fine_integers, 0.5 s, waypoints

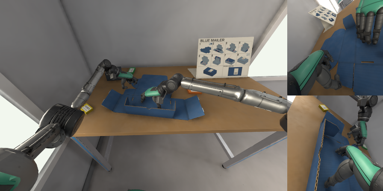R 544 56 14, 9 0 -100, 38 93 3, 96, tips 15 -13 123, 21 105 124, 4 106 125, -13 107 122, -28 104 102. L 683 216 27, 8 -11 -99, -58 80 -14, 28, tips 16 -17 106, 16 -76 107, 6 -44 75, -10 -40 66, -21 -39 59. Base. Camera 151 15 419, 75 16 -65, 18 -98 -3
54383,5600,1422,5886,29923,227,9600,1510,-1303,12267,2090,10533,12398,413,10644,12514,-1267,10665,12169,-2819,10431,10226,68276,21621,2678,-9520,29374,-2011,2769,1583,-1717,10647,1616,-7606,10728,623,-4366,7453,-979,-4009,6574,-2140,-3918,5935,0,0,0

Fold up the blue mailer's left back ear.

54354,5468,-852,5900,30046,352,8815,2010,697,12767,2094,10530,12399,396,10429,12711,-1256,10576,12163,-2851,10427,10250,68494,24623,1968,-9553,29402,-2023,2728,1632,-1706,10582,1588,-7615,10729,623,-4314,7393,-991,-4015,6521,-2119,-3919,5946,-4,3,1
